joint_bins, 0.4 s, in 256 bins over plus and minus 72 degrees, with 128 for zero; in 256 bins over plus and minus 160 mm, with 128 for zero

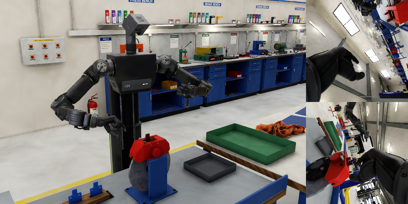R joints 20 53 -15 89 125 -63 -108, 527 -260 1072, 55 49 -68, -14 85 50, 18, tips 13 18 104, 13 61 105, 5 36 63, -8 34 56, -18 32 50. L joints 35 52 -50 124 -35 -15 18, 545 90 1204, 99 -12 0, 11 93 -34, 18, tips 12 -18 104, 13 -61 105, 5 -37 62, -8 -34 55, -18 -32 50. Torso joints 845. Base. Camera 1657 -660 1526, -87 43 -25, 45 89 -2

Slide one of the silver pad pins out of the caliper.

128 128 128 128 128 128 128 57 128 128 128 128 128 128 128 128 128 128 128 128 128 128 128 140 108 107 123 160 106 128 57 128 128 128 128 128 128 128 128 128 128 128 128 128 128 128 128 128 128 128
